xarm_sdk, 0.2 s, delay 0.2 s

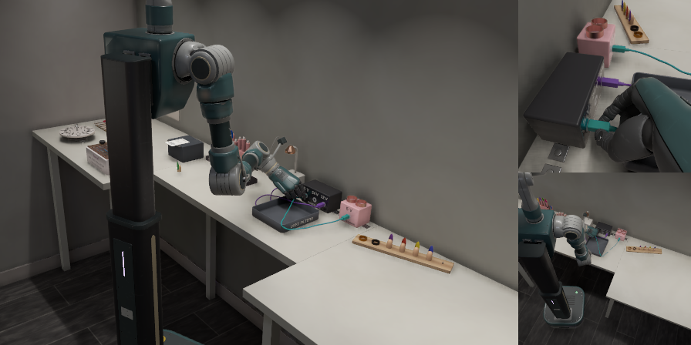R 461 -290 36, 52 -27 -81, -44 -90 1, 0, tips 14 42 122, 15 64 127, 7 45 63, -10 43 56, -22 42 51. Base. Camera -1116 -942 823, 82 43 -38, 48 -88 4
arm.set_servo_cartesian([460.5, -290.1, 36.1, 179.1, -35.9, -25.6])
arm.set_gripper_position(0)
arm.move_thumb(14.4, 42.4, 122.0)
arm.move_index(14.9, 63.6, 126.5)
arm.move_middle(6.8, 45.3, 63.3)
arm.move_ring(-10.4, 43.2, 56.2)
arm.move_little(-21.7, 41.6, 50.8)
base.move(0.0, 0.0, 0.0)

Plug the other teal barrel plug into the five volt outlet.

arm.set_servo_cartesian([456.6, -290.0, 37.6, 179.6, -36.7, -24.9])
arm.move_thumb(18.5, 64.7, 111.1)
arm.move_index(21.4, 29.1, 111.0)
arm.move_middle(6.7, 45.2, 63.4)
arm.move_ring(-10.5, 43.4, 56.0)
arm.move_little(-21.2, 41.7, 50.6)
base.move(0.3, -0.1, 0.1)
